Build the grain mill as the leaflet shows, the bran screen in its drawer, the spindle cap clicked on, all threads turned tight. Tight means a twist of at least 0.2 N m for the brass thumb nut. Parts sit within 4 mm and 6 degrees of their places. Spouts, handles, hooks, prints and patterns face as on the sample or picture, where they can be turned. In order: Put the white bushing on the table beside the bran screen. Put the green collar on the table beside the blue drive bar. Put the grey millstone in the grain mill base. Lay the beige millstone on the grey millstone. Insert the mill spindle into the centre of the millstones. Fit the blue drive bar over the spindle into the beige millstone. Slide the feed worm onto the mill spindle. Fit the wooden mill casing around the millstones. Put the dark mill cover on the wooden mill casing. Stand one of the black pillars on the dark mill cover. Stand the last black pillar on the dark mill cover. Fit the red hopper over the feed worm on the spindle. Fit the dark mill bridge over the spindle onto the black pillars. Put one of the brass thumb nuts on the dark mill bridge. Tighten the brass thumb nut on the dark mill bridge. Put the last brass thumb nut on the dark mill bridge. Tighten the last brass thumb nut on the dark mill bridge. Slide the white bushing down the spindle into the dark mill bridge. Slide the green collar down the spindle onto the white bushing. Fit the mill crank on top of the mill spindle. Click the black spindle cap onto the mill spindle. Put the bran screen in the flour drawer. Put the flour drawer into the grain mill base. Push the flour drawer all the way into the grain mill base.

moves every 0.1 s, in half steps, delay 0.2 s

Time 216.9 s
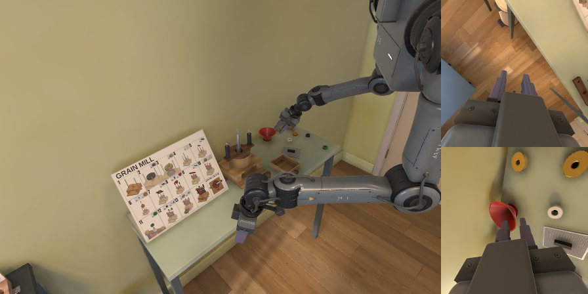C536 R561708563447583519578556472024e652618506 L503686385474597505518500598034e606623367

R482526505
R485524506
R488518504
R495510503
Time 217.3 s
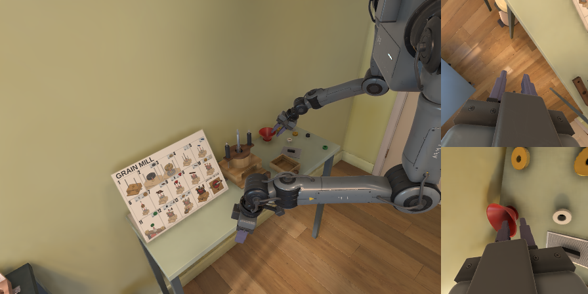C536 R557713564447583519578556472024e646619508 L503686385474597505518500598034e606623367

hold
hold
R500500500502502499476
R500500500
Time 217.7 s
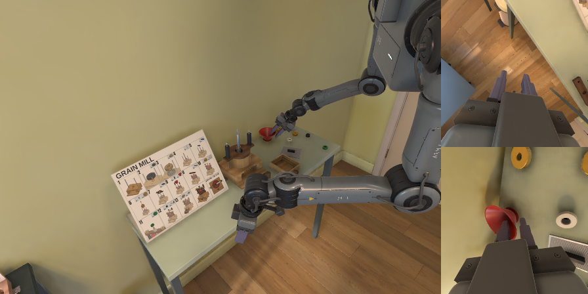C536 R556714564447583519578557472024e644619508 L503686385474597505518500598034e606623367

R501500497500500500500
hold
hold
hold
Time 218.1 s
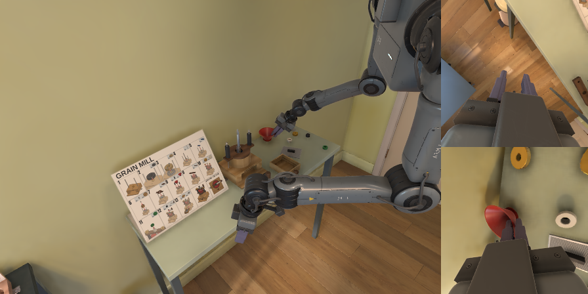C536 R557714564447582520577557472004e644619508 L503686385474597505518500598034e606623367

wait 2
R500486500
R499468498
R494450494
R488440486500498500500
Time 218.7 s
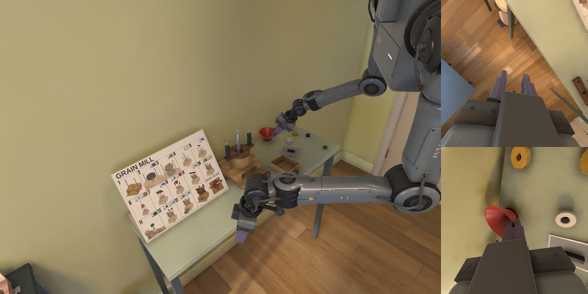C536 R557712564447583520578556472004e646619507 L503686385474597505518500598034e606623367

R477434469500494500500
R466430454500492500500e519498485
R461428444498492501500e515500485
R459428440498492501500
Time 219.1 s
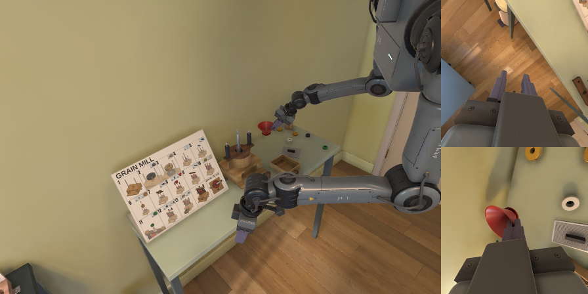C536 R553699559447583519579556474004e651619504 L503686385475597505518500598034e606623367

R457428441500492500500
R457430441500492500500
R456430440501492502500
R456428440501492502500
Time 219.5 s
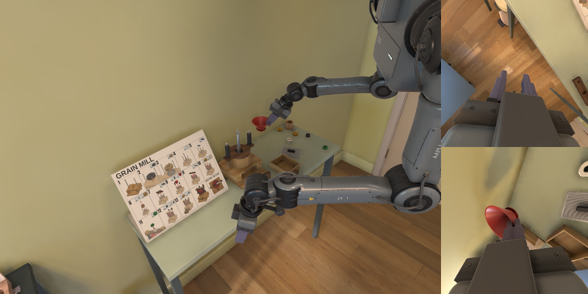C536 R544682546446583515580556478004e651620499 L503686385474597505518500598034e606623367

R457428441500490500500e476506490
R457428441498490501500e469508489
R457428441498492501500
R458432439500492500500
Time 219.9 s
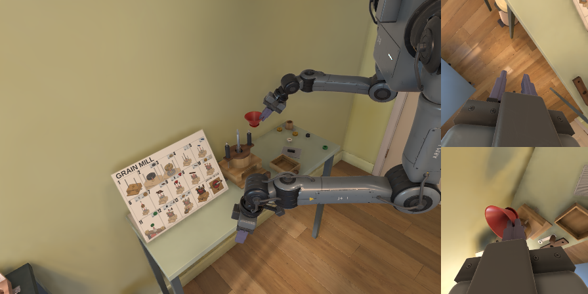C536 R535666533445583512581556484004e647621496 L503686385474597505518500598034e606623367

R453440434500492500500
R450452432500492500500
R450470432500492500500e466500509
R456490435498492501500e477498526
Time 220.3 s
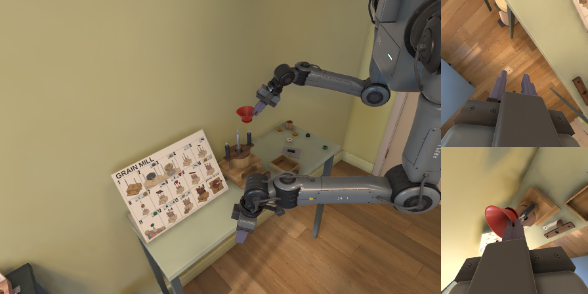C536 R525652518444583508582556489004e637623492 L503686385474597505518500598034e606623367

R470506457e488498529
R485514476500498500500e498498522
R494510489e501498511
Re502500504
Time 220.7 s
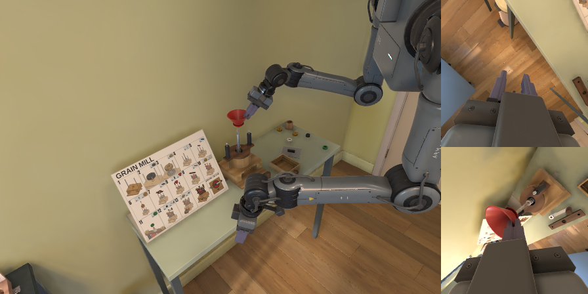C536 R516651507444583505582556492004e633623497 L503686385474597505518500598034e606623367

hold
hold
R501512502
R501526502
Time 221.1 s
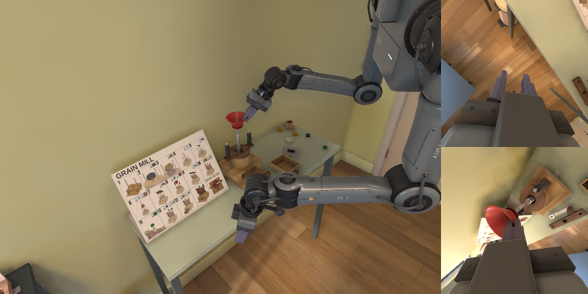C536 R516652506444583505582556492004e634623498 L503686385474597505518500598034e606623367

R500542500
R500552500
R500556500
R500558500
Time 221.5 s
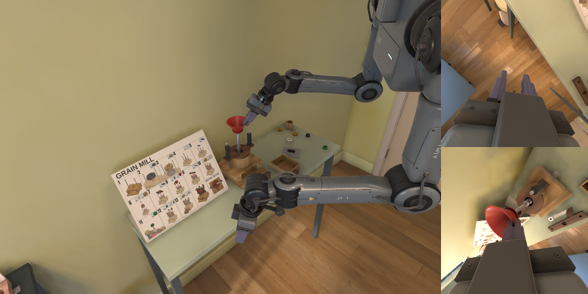C536 R516660506444583505582556492004e636622503 L503686385474597505518500598034e606623367

R500558500e504494520
R500554500
R500542500
R500528500
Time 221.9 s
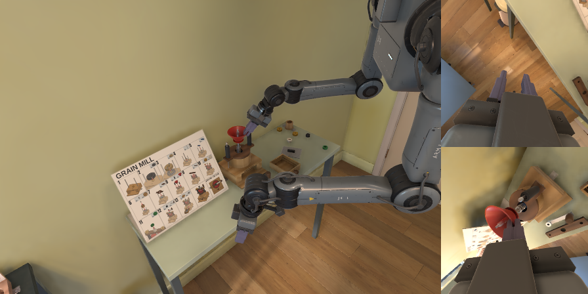C536 R516673506444583505582556492004e636621506 L503686385474597505518500598034e606623367

R500514500
hold
hold
hold
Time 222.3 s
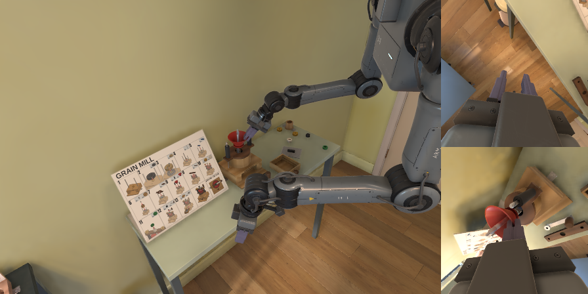C536 R516677506444583505582556492004e636621507 L503686385474597505518500598034e606623367

hold
R500502500
R500504500
R500508500
R500510500
R500510500
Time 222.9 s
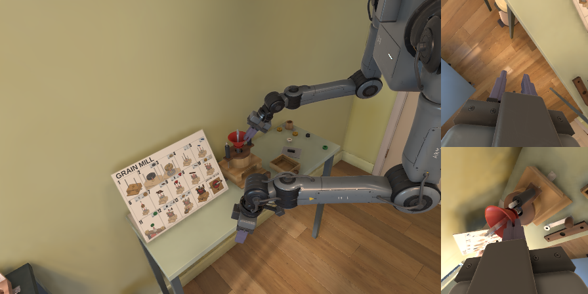C536 R516678506444583505582556492004e636621506 L503686385474597505518500598034e606623367

R500510500
R500512500
R500512500
R500510500
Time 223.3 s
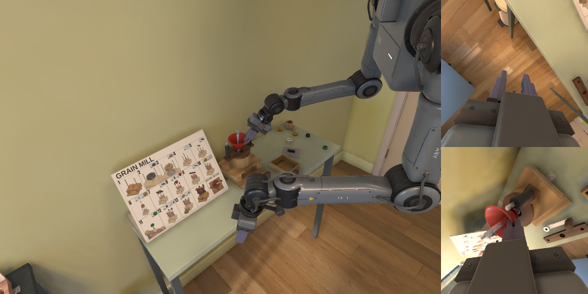C536 R516680506444583505582556492004e636621506 L503686385474597505518500598034e606623367

R500510500
R500510500
R500510500
R500512500
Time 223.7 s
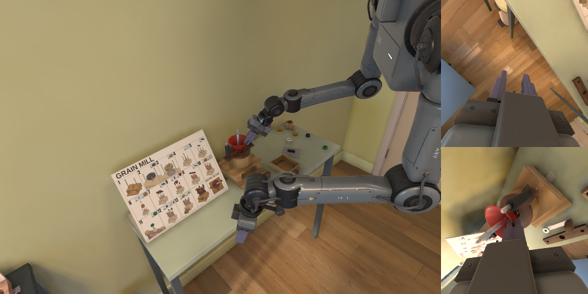C536 R516683506444583505582556492004e635621506 L503686385474597505518500598034e606623367

R500512500
R500508500
hold
hold
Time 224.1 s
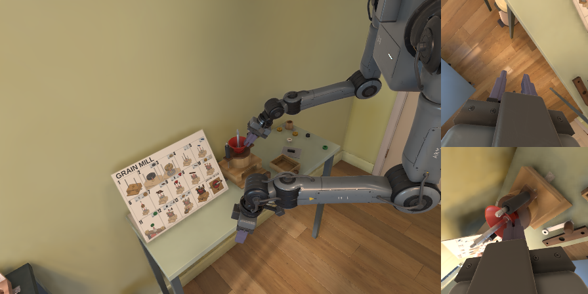C536 R516685506444583505582556492004e635621506 L503686385474597505518500598034e606623367

R500500500500498500514
hold
hold
hold
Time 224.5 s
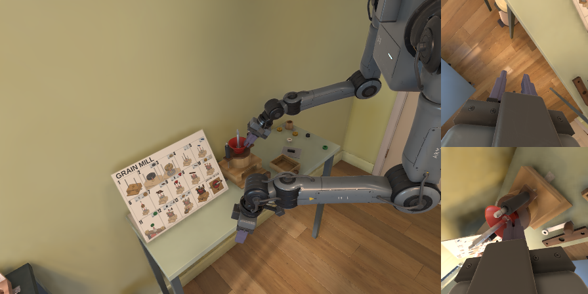C536 R516686506444583505582556493004e635621506 L503686385474597505518500598034e606623367

hold
hold
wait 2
R511488499
R519474497e524498507
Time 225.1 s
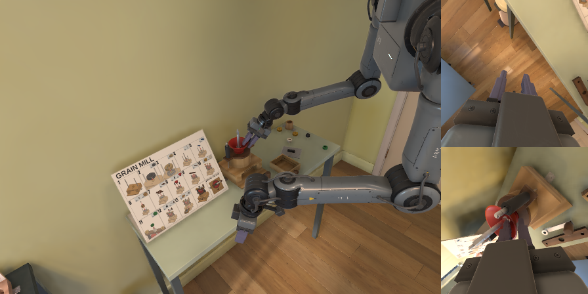C536 R516686506444583505582556493018e635621506 L503686385474597505518500598034e606623367

R527462495e532496508
R527454490500502500500e532496501
R524458481497508495500e521500489
R519468472494516489527e505504479
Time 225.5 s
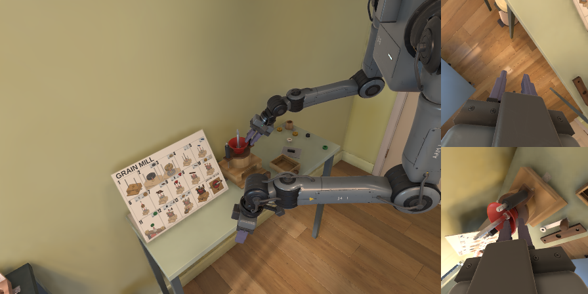C536 R520679505444583505582556493018e641620507 L503686385475597505518500598034e606623367

R513476461491522487500e491506475
R515490451491526482500
R515518451490528481500
R514544454490530481500
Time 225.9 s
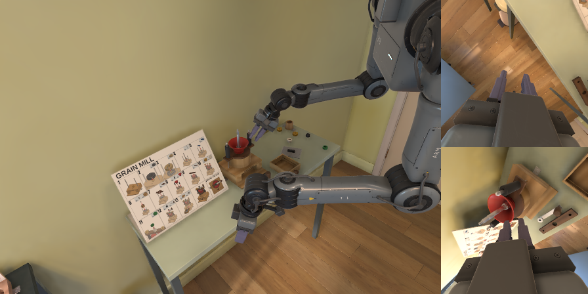C536 R525673498452587508585549479018e640621502 L503686385474597505518500598034e606623367

R516560457490530481500
R514564458490528481500
R513566457490528481500
R515564456490528481500
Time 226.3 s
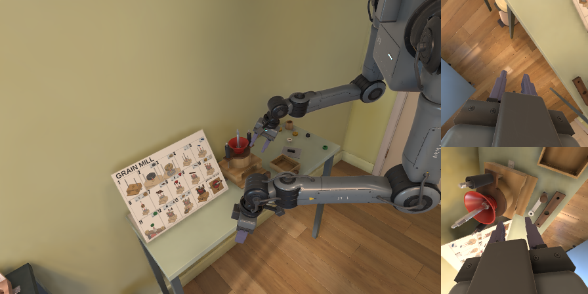C536 R528683488468594509584533456045e634623497 L503686385474597505518500598034e606623367

R515564456490528481500
R515564456490528481500
R513564457491528482500e461498457
R514562458491528482500e462496459
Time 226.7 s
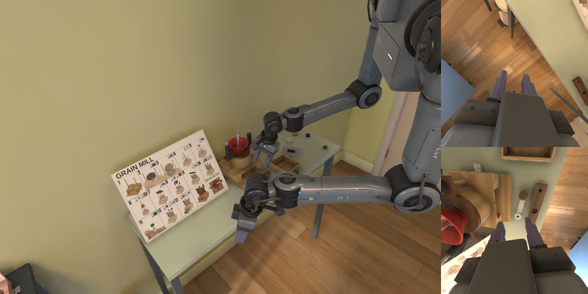C536 R531697478484598507576517437045e626623487 L503686385474597505518500598034e606623367

R512554464491524484500e463494461
R509544470491520487500e466494466
R504536482
R503528494499504498500
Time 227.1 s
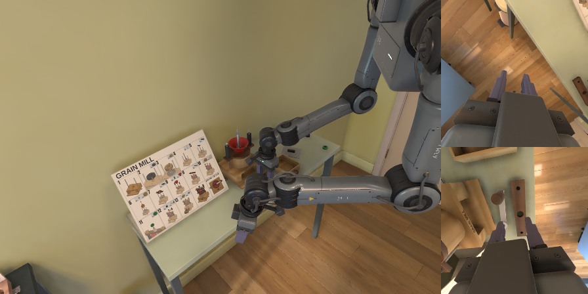C536 R534710469498600501563503422045e617622478 L503686385474597505518500598034e606623367

R502516499
R500504500
hold
hold
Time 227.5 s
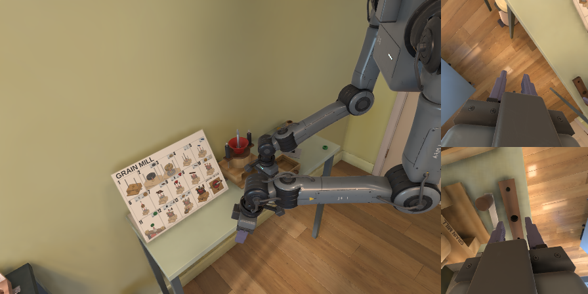C536 R534715468500600500560500420045e615621477 L503686385474597505518500598034e606623367

R500510500
R500522500
R500528500
R500532500
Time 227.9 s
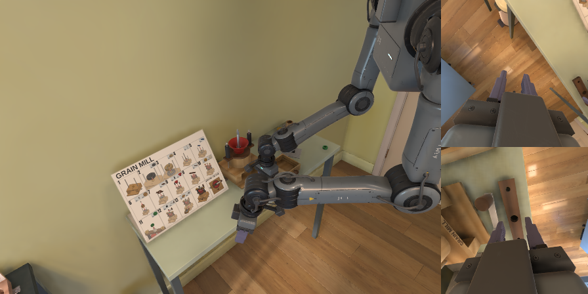C536 R534717468500600500560500420045e614621477 L503686385474597505518500598034e606623367

R500528500
R500522500
R501512502
hold
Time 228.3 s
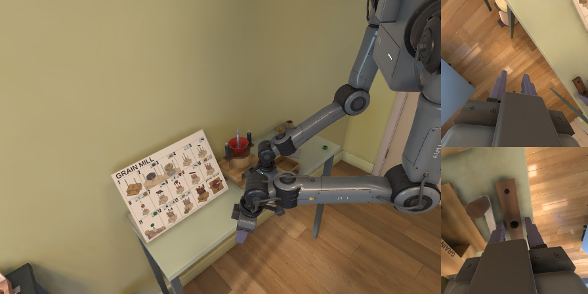C536 R535723468500600500560500420045e610620476 L503686385474597505518500598034e606623367

R500500500
R500500500499500498476
hold
hold
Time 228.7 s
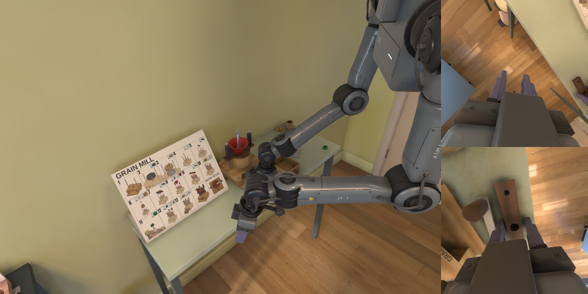C536 R535724468500600500560500420045e610620476 L503686385474597505518500598034e606623367

hold
hold
hold
hold
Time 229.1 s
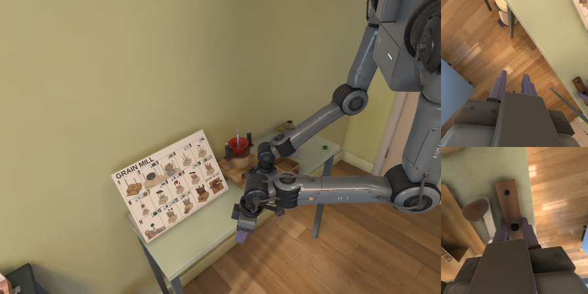C536 R535724468500600500560499420031e610620476 L503686385474597505518500598034e606623367

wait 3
R500482500
R498464501
R498446505
R495430512
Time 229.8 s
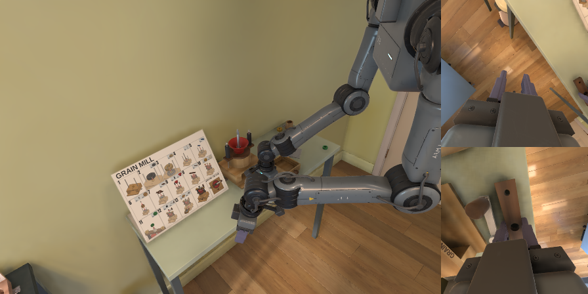C536 R534720468500600500560500420031e612621476 L503686385474597505518500598034e606623367

R487416523500498500500
R481408533
R475404543
R471406547502498499500
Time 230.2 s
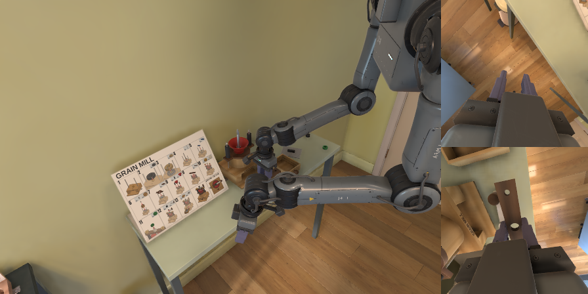C536 R532702473500600500561500421031e618622479 L503686385475597505518500598034e606623367

R464410551
R460410553500498500500
R462410552
R462412552
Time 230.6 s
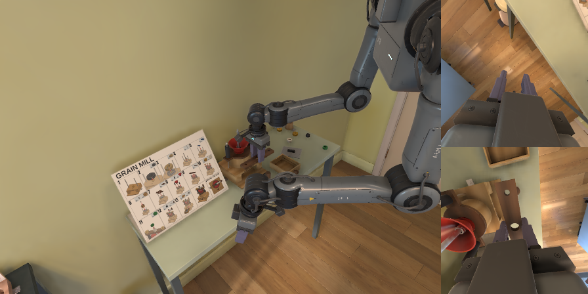C536 R525682483500600500562500421031e615622486 L503686385474597505518500598034e606623367

R460418556500498500500
R455426560e452486517
R452452567502496499500
R454480566
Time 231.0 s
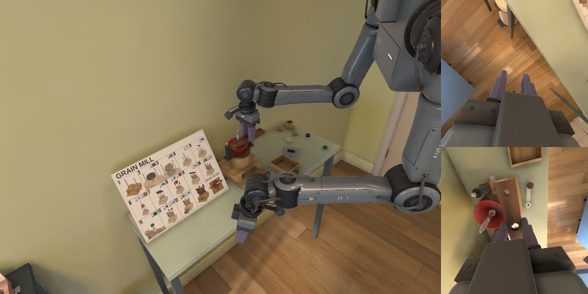C536 R516663496500600500563500422031e605619490 L503686385474597505518500598034e606623367

R465500548500498500500
R480510527
R492510511
hold
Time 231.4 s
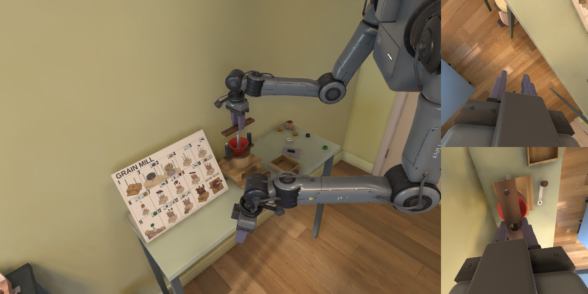C536 R508662507500600500564500423031e597616493 L503686385474597505518500598034e606623367

hold
hold
R499510498
R499522498
R501532497
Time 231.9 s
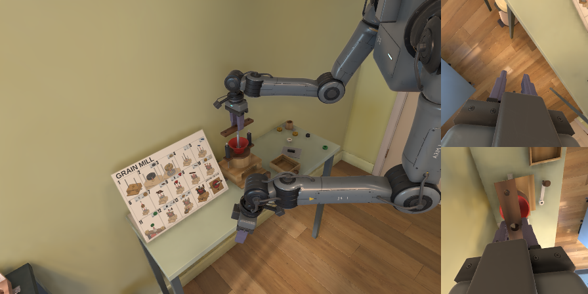C536 R508662507500600500564500423031e596616493 L503686385474597505518500598034e606623367

R502538499
R500534500
R500524500
R500512500
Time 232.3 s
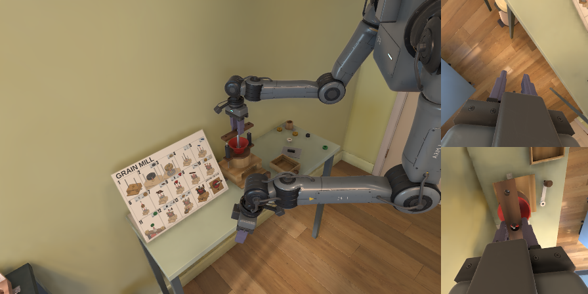C536 R508670507500600500564500423031e597616492 L503686385474597505518500598034e606623367

hold
hold
hold
hold
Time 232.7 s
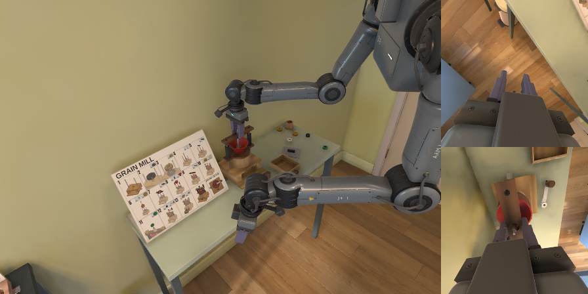C536 R508672507500600500564500423031e597616492 L503686385474597505518500598034e606623367

R500502500
R498504501
R498508501
R500510500
R502512499
R500512500
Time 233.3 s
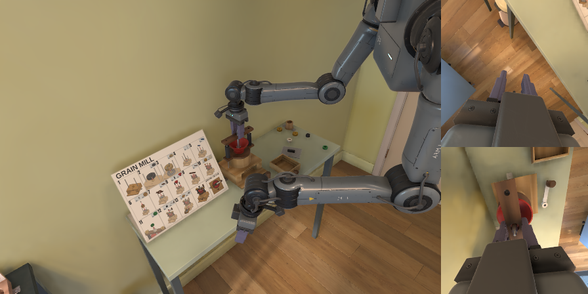C536 R507674507500600500564500423031e596616492 L503686385474597505518500598034e606623367

R500510500
R500510500
R500512500
R500512500
